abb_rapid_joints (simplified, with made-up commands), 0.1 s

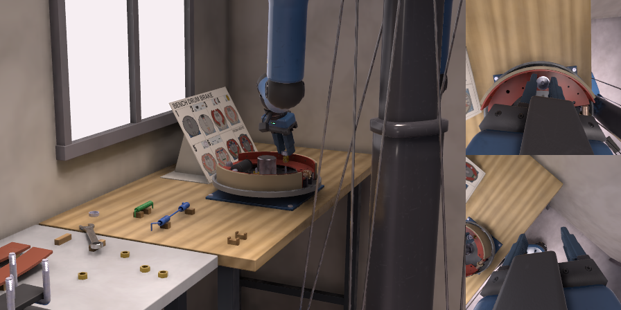R joints 31 -2 130 13 -106 -25, 427 -370 1093, 42 0 -91, 0 -100 0, 69. L joints -21 2 89 16 -75 -48, 456 12 893, 15 -34 -93, -92 -40 -1, 27. Torso joints 830. Base. Camera -1552 1109 1412, 89 -41 -23, -42 -91 0
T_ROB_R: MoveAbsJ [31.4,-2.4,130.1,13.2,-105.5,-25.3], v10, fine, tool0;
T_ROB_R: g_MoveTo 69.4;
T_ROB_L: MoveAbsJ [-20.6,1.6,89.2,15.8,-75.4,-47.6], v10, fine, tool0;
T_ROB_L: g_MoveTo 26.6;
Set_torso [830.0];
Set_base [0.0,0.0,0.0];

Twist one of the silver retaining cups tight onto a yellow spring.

T_ROB_L: MoveAbsJ [-20.6,1.7,89.1,15.9,-75.5,-48.1], v10, fine, tool0;
T_ROB_L: g_MoveTo 40.6;
Set_base [0.0,-0.1,0.0];
